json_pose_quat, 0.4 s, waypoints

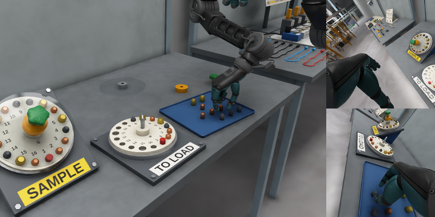R 254 -66 51, 0 0 -100, 83 -56 0, 14, tips 15 26 124, 15 68 125, 6 43 74, -10 40 66. L 499 94 436, 0 0 -100, -100 0 0, 96, tips 15 12 123, 21 -106 124, 4 -106 125, -13 -107 122. Base. Camera 1038 378 507, -65 -60 -47, -68 73 1
{"right": {"position": [0.254, -0.066, 0.051], "rotation": [0.001, 0.882, 0.471, 0.001], "gripper": 0.014, "thumb": [0.015, 0.026, 0.124], "index": [0.015, 0.068, 0.125], "middle": [0.006, 0.043, 0.074], "ring": [-0.010, 0.040, 0.066]}, "left": {"position": [0.499, 0.094, 0.436], "rotation": [0.000, -0.707, 0.707, 0.000], "gripper": 0.096, "thumb": [0.015, 0.012, 0.123], "index": [0.021, -0.106, 0.124], "middle": [0.004, -0.106, 0.125], "ring": [-0.013, -0.107, 0.122]}, "base": [0.000, 0.000, 0.000]}

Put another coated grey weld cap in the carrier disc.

{"right": {"position": [0.254, -0.067, 0.025], "rotation": [0.001, 0.881, 0.472, 0.000]}}
